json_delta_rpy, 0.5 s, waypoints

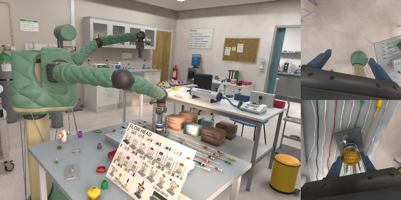R 799 -258 101, 0 0 -100, 51 86 0, 51. L 742 433 547, 0 0 -100, 0 -100 0, 110. Base. Camera 377 -1776 642, 21 95 -23, 98 -21 5

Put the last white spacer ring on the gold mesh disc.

{"right": {"position": {"x": 0.2, "y": -0.1, "z": 4.2}, "rotation": {"roll": 0.1, "pitch": 0.0, "yaw": 0.0}, "grip": 0.61}, "left": {"position": {"x": 0.2, "y": 0.1, "z": -0.2}}, "base": {"forward": 0.0, "left": -0.1, "turn_left": 0.0}}
